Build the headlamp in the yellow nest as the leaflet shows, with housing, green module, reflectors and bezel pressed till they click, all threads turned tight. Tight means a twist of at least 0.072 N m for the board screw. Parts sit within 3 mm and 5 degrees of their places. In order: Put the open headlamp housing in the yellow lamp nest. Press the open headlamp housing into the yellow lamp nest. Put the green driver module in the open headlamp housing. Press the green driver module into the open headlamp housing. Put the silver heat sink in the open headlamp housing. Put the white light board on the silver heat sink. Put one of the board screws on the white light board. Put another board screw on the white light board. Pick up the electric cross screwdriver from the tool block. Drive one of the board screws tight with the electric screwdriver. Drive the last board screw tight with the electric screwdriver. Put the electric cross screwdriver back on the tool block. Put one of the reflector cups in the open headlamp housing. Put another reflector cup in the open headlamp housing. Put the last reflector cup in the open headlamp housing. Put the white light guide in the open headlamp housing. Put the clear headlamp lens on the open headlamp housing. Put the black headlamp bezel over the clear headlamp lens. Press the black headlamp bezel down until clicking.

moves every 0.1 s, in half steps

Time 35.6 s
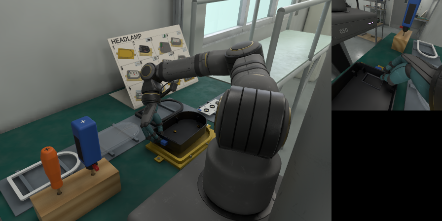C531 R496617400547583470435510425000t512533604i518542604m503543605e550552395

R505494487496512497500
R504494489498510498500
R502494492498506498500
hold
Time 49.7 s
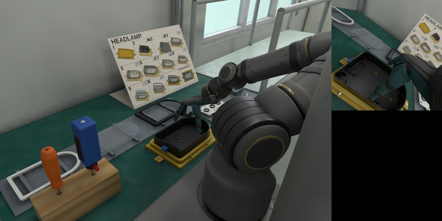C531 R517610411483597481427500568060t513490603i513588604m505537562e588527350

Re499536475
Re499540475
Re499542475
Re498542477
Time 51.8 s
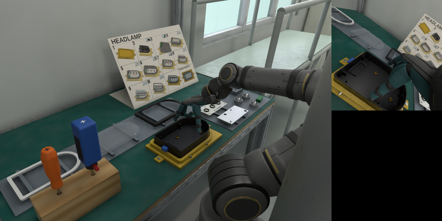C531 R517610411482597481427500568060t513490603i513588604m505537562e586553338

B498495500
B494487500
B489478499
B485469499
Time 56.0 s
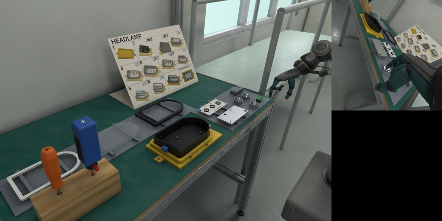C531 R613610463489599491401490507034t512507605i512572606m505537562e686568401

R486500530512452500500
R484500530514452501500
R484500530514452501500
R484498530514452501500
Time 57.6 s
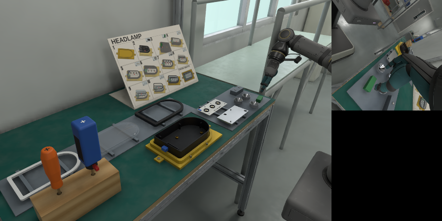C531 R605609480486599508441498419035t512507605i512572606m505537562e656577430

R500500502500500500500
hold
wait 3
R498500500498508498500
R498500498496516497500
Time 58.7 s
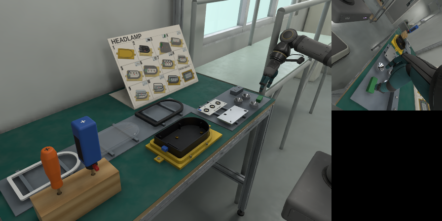C531 R605609480491599506427498432035t512507605i512572606m505537562e660576428

R499498494491548492500
R499498494489548494500
R499498496491548494500
R499498496491550496500e533490476
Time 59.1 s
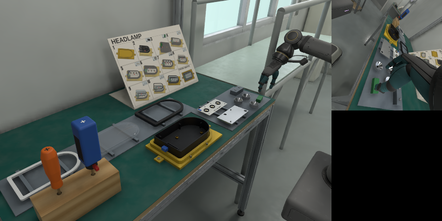C531 R606609479498600502410499457035t512507605i512572606m505537562e666573425

R498498498493550497500
R496498497492550498500
R496498499494550499500
R496500499494550499500
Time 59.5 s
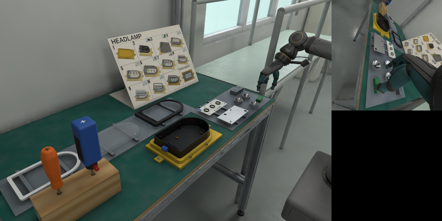C531 R605609478499600498401499484035t512507605i512572606m505537562e671571420

R496500501494550499500
R496500501494550499500
R496498501494550501500
R496498501496550501500
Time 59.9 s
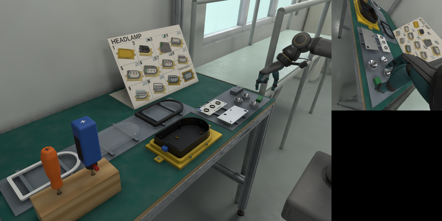C531 R605609478499600495401499512035t512507605i512572606m505537562e674567415

R496500501496550501500e514472468
R495500503496550501500
R497500504496550501500
R496500501496550501500
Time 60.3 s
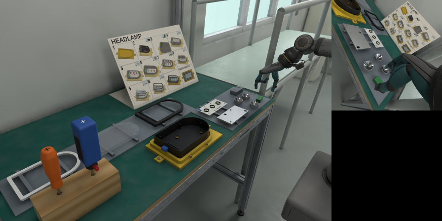C531 R604609478497600493408499539035t512507605i512572606m505537562e675561410

R496500501498550502500
R496500501497550504500
R497500504497550504500
R498500502495550503500
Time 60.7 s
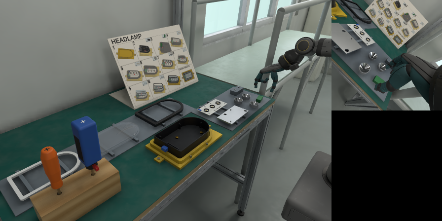C531 R604609479493600493422499563035t512507605i512572606m505537562e674554405

R497500504497550504500
R498502502497550504500
R497502504497550504500
R497502504497550504500
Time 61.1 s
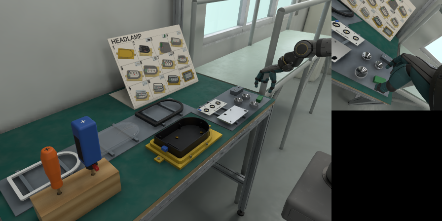C531 R603609479490599493440499580035t512507605i512572606m505537562e668545399

R497500504497550504500
R497500504497550504500
R497500504499550504500
R500502502499550504500
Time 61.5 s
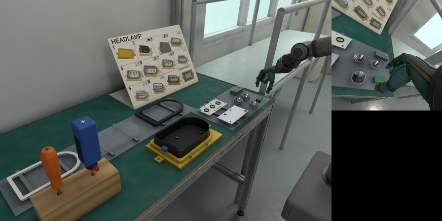C531 R603609479485599495468500595035t512507605i512572606m505537562e657537394

R500500502500550502500
R502500502498550502500
R501500504498550502500
R501500504500550502500
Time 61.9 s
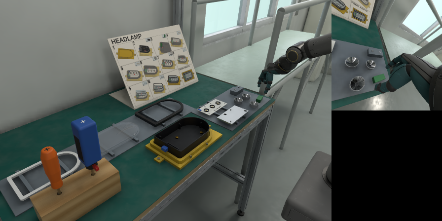C531 R603610480483599499495501600035t512507605i512572606m505537562e645531390

R501498504500550502500
R503496505502550500500
R505496507500550500500
R505496507502550498500
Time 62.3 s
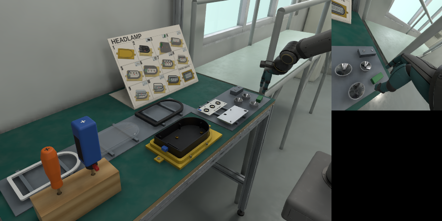C531 R603609481483598503523501597035t512507605i512572606m505537562e637530388

R505498507500548500500
R505500505500546500500
R505500505500538500500e501506518
R504498503500530498500
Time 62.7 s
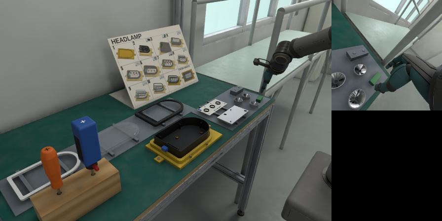C531 R604609482484598507545501589035t512507605i512572606m505537562e635531390

R502500502500522498500
R500500502500514500500
R500500502500508500500
hold
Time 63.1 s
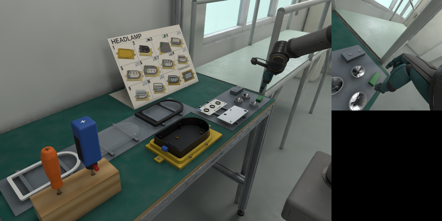C531 R604609482485599509553500585035t512507605i512572606m505537562e636531392

hold
hold
R501518506500504500500
R502538511500508500500
R502556513
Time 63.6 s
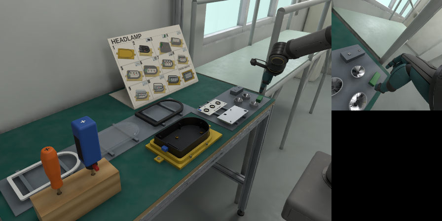C531 R605611483485599509554500584035t512507605i512572606m505537562e636532394

R500562510500506500500
R497556506
R497546504
R497532504
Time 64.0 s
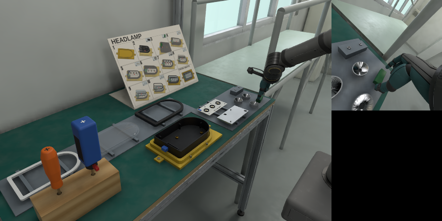C531 R605621484486599509556500583035t512507605i512572606m505537562e636535400

R497522504
R498514502
hold
hold
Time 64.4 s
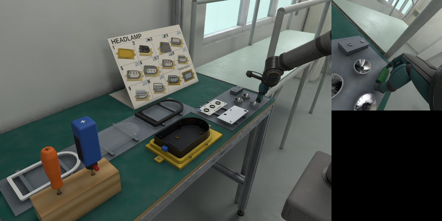C531 R604624484486599509556500583035t512507605i512572606m505537562e636536402

Rt500503500
Rt500509500i500494500
Rt500512500i500491500
Ri500491500
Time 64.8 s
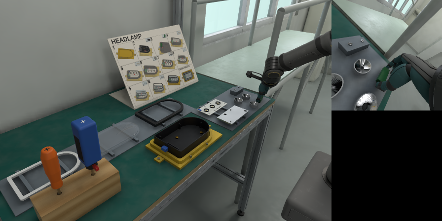C531 R604624484486599509556500583028t512512605i512569606m505537562e636536402

Rt501499500i501499500
Rt501506499i501492499m500500499
Rt502514497i502485497m500500497
Rt501519496i502481496
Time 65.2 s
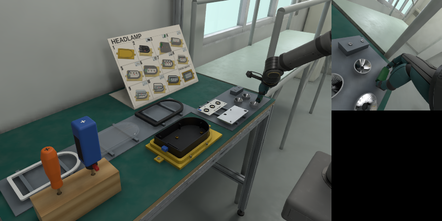C531 R604624484486599509556500583025t513514605i513566606m505537560e636536402

Rm500500497
Rt501521495i502480496m500500497
hold
Rm500500497
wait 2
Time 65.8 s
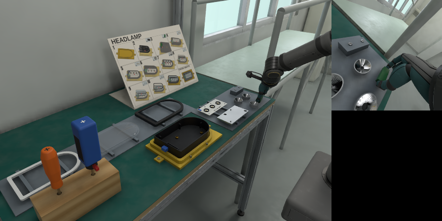C531 R604624484486599509556500583024t513515604i513566606m505537556e636536402

R500484502m500500498
R500466502
R500444502
R500434500m500501498e504486468
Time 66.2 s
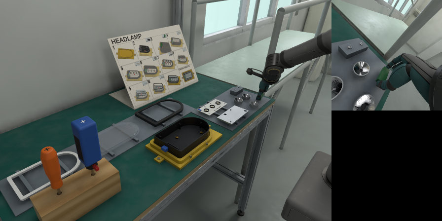C531 R604620484486599510556500583024t513515604i513566606m505537554e636534400

R500438500e504486470
R500446500e503490476
R500460500
R500472500
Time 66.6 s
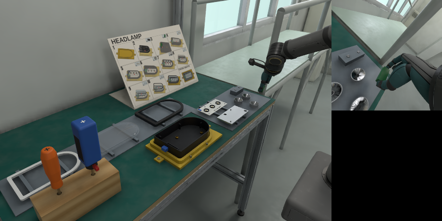C531 R604610484486599510556500583024t513515604i513566606m505538552e636533396

R500484500
hold
hold
hold
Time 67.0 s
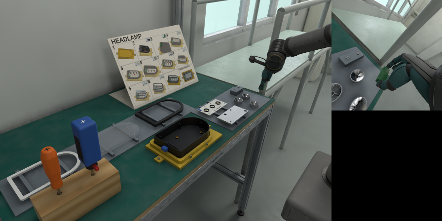C531 R604609484486599509556500583024t513515604i513566606m505538552e636532395

B500501500
B500510500
B499525499
B499539499
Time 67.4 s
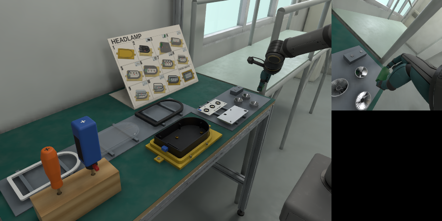C531 R600609480485599509557501582024t513515604i513566606m505538552e633532391

B499545499
R498498500 B499541499
B499529500
hold
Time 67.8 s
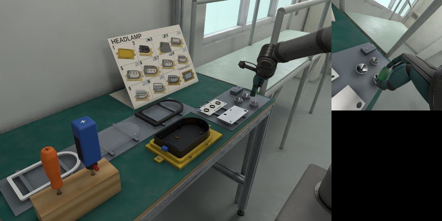C531 R590608468486599510557500582024t513515604i513566606m505538552e622532379

hold
hold
hold
hold
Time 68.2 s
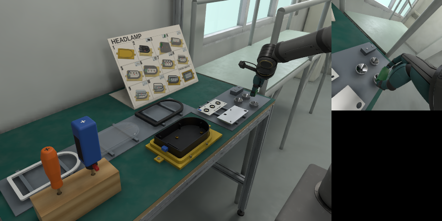C531 R590608468486599509557500582024t513515604i513566606m505538552e622532379

hold
R484500487500492500500
R465500471500484500500t503520495
R438500451500472500500
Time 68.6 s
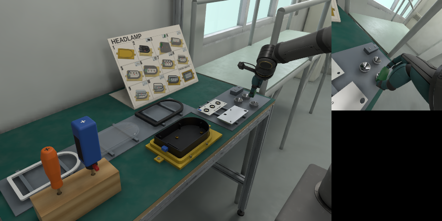C531 R587608466485599509552500585024t513515604i513566606m505538552e621532378

R421500436500462500500
R408500427500456500500
R401498420500452500500
R398498417500452500500
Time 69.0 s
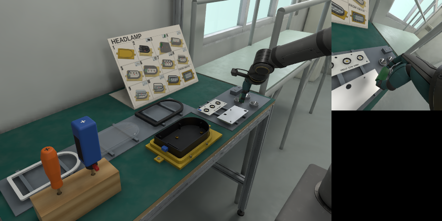C531 R573608454484599505531500595024t514515604i513566606m505538552e618529370

R398500417498452500500
R398500417498452500500
R398500419498452500500
R398500419500452502500
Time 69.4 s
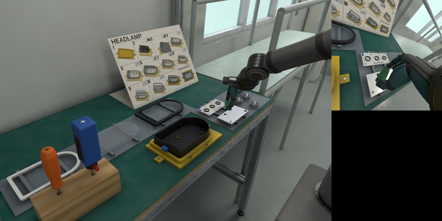C531 R556608440483599501504500600024t514515604i513566606m505538552e615528363

R396500417500450502500
R398500417500450502500
R398500417498450500500t500520495
R398500419498452500500e500504533
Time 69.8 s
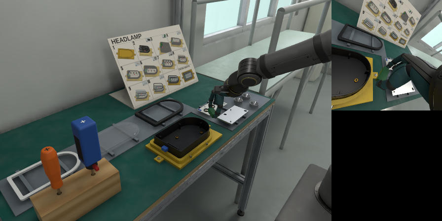C531 R540608427484599496477500597024t514515604i513566606m505538552e614528362

R396500419498452500500e501508549
R396498419500452502500e497510558
R396498417500452502500e489516565
R396498417500452502500
